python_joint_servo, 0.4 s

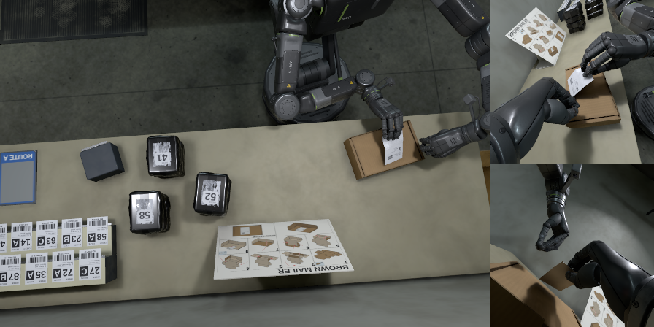R joints 65 24 -91 116 -41 -87 79, 524 -5 150, 91 -3 -41, 41 20 89, 0, tips 15 40 124, 21 52 125, 4 52 125, -13 47 122, -27 50 109. L joints 89 23 -70 56 110 -83 -40, 574 86 152, -21 -5 -98, -24 97 0, 0, tips 14 -42 124, 21 -52 126, 4 -53 125, -12 -51 122, -28 -53 110. Torso joints 268. Base. Camera 635 -585 1339, -15 4 -99, 31 95 0
right.servo_j([1.139, 0.417, -1.593, 2.027, -0.712, -1.520, 1.382])
right.gripper.move(0.000)
right.move_thumb(0.015, 0.040, 0.124)
right.move_index(0.021, 0.052, 0.125)
right.move_middle(0.004, 0.052, 0.125)
right.move_ring(-0.013, 0.047, 0.122)
right.move_little(-0.027, 0.050, 0.109)
left.servo_j([1.552, 0.402, -1.216, 0.973, 1.912, -1.449, -0.695])
left.gripper.move(0.000)
left.move_thumb(0.014, -0.042, 0.124)
left.move_index(0.021, -0.052, 0.126)
left.move_middle(0.004, -0.053, 0.125)
left.move_ring(-0.012, -0.051, 0.122)
left.move_little(-0.028, -0.053, 0.110)
torso.move(0.268)
base.move(0.000, 0.000, 0.000)

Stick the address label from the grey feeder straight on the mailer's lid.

right.servo_j([1.058, 0.406, -1.663, 1.987, -0.825, -1.563, 1.439])
right.move_thumb(0.018, 0.047, 0.122)
right.move_index(0.021, 0.045, 0.122)
right.move_middle(0.004, 0.048, 0.123)
left.servo_j([1.526, 0.377, -1.222, 0.969, 1.893, -1.415, -0.694])
left.move_thumb(0.015, -0.045, 0.122)
left.move_index(0.021, -0.049, 0.125)
left.move_middle(0.004, -0.052, 0.124)
torso.move(0.267)
